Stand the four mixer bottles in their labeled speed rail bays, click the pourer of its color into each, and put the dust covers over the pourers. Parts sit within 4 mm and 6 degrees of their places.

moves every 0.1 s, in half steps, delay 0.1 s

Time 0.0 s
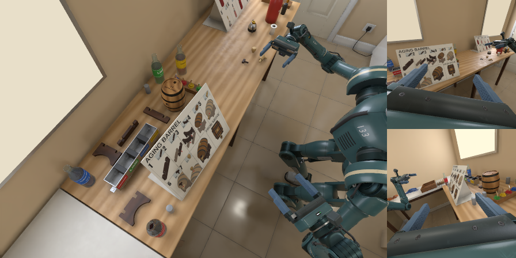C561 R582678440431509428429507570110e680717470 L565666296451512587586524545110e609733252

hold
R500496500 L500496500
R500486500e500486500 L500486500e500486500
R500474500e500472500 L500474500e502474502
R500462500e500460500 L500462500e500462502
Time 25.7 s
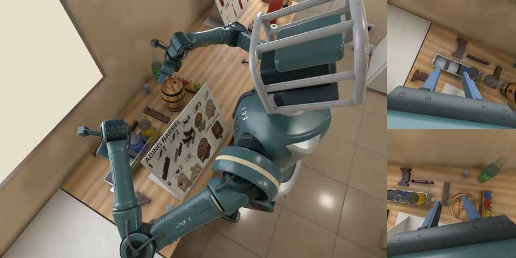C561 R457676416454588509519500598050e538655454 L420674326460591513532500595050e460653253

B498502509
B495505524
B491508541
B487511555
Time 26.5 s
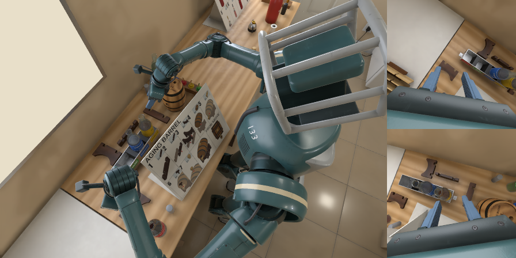C561 R446676379453588498496500600050e518655437 L430674283458591503509500600050e483653225

B488511553
B492507538
B496504522
L500500504500500500500
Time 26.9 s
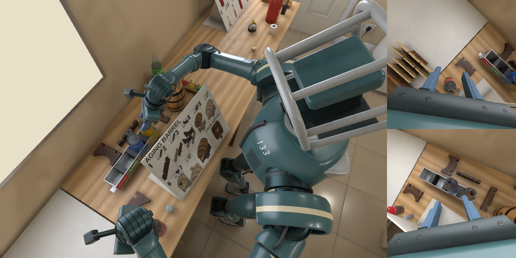C561 R443676356454588492482500598050e505655422 L441674258458591498495500600050e504653206

hold
hold
hold
hold
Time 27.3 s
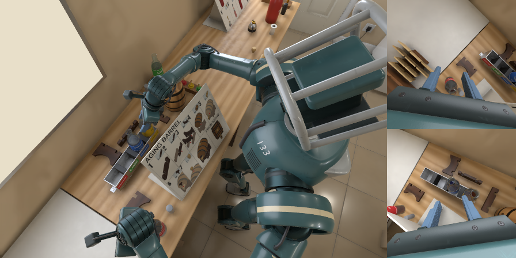C561 R443676356454588492482500598050e504655421 L441674258458591497494500600050e506653205

R501502520500504500500
R502504547500508500500
R502504577500514500500
R501506597500520500500
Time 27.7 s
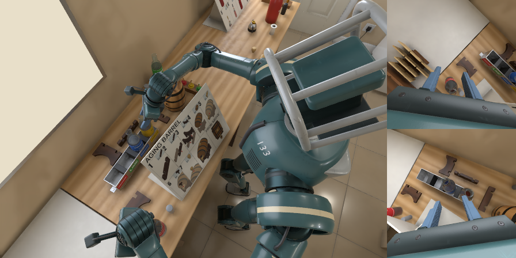C561 R443677362453588493485500599050e506655424 L441674258458591497494500600050e506653205

R501506609500526500500
R502506617500528500500
R502508615500528500500
R502508617500528500500
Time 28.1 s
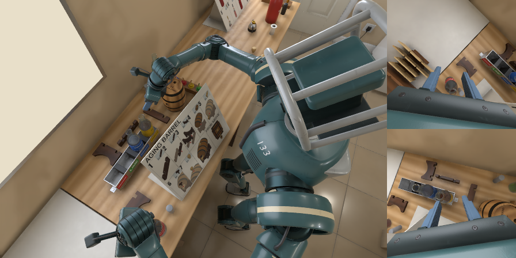C561 R443678385453588502504500600050e516656435 L441674258458591498494500600050e506653205

R502508615500528500500
R504508618500528500500
R504506616500526500500
R504506616500526500500
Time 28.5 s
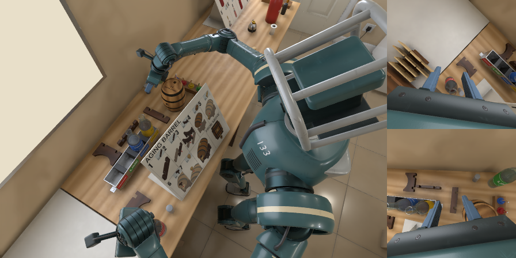C561 R444680409454588510524501597050e527655443 L441674258458591497494500600050e506653205

R504506616502528500500
R502506615502528500500
R502506615500526500500
R504504618500526500500
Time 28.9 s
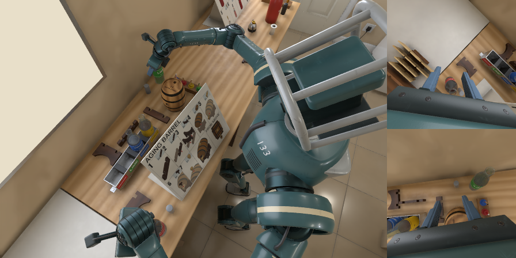C561 R445681434457588519542501591050e536653448 L441674258458591497494500600050e506653205

R505502614500524500500
R504500603502522500500
R503500581502514500500
R501500555
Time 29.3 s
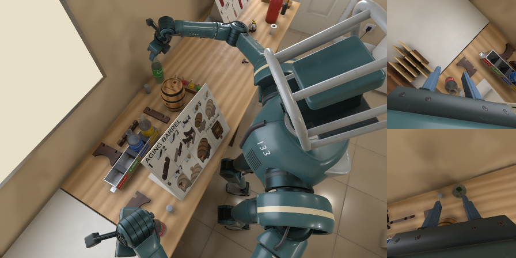C561 R446681456461588526557501582050e540652450 L441674258458591497494500600050e506653205

R500502528
R499504510
R500506500
R500506498
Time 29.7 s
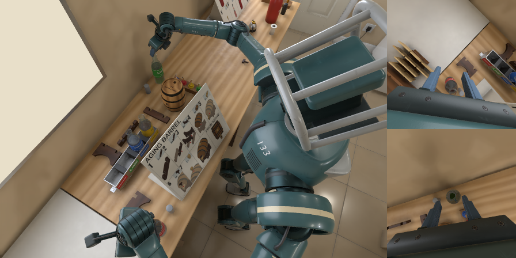C561 R446682462461588527557501582050e541652451 L441674258458591497494500600050e506653205

hold
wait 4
R500502502
hold
hold
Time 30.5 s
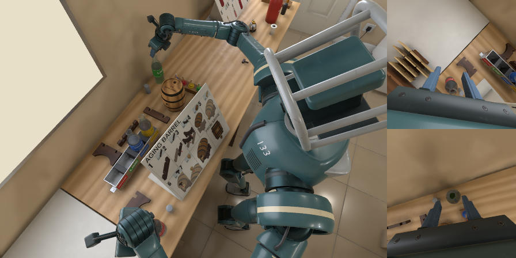C561 R446683462461588527557500582050e541652451 L441674258458591497494500600050e506653205

hold
R494512503
R487528506
R483542510498502500500
R482546514
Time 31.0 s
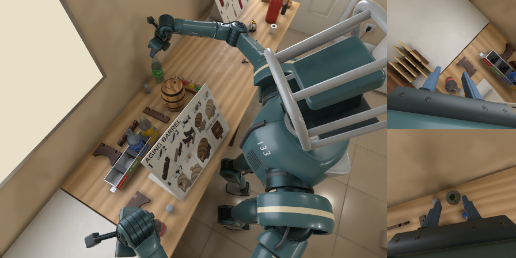C561 R445685463461588527557500582050e540653450 L441674258458591497494500600050e506653205

R484538512
R487530508
R491522507
R493520505
